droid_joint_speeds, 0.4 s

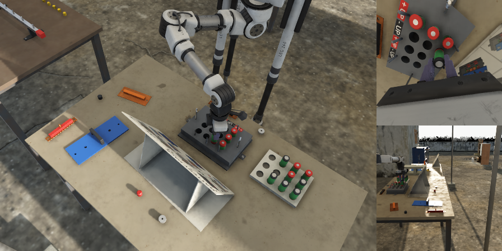R joints 51 101 -94 112 -82 82 -60, 700 38 899, 0 0 -100, 87 50 0, 25. Torso joints 624. Base. Camera 1340 180 1839, -54 -22 -81, -42 91 3

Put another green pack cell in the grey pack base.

[-0.01, -0.03, -0.04, 0.00, -0.04, -0.03, 0.01, 1.00, 0.000, 0.000, 0.000, 0.000]
